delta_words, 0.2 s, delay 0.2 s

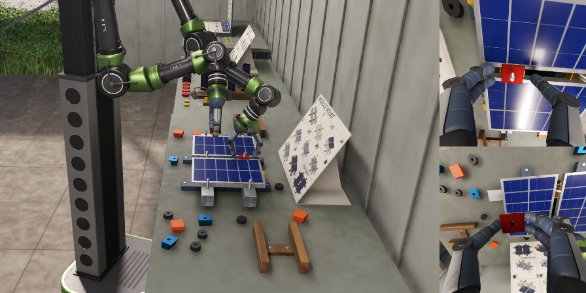R 14 590 1453, 0 100 0, -6 0 100, 35, tips 0 -26 145, 12 26 147, -12 26 146. L 126 749 1622, 0 100 0, -100 0 -3, 59, tips 0 39 146, 12 -38 147, -12 -37 146. Base. Camera 845, 2 41 91, 100 -5 0

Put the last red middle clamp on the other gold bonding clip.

R right 0 tipaway 0 close 15t500515495i500486496m500486496 L up 15 open 1t500500500i500500500m500500500 B500500500
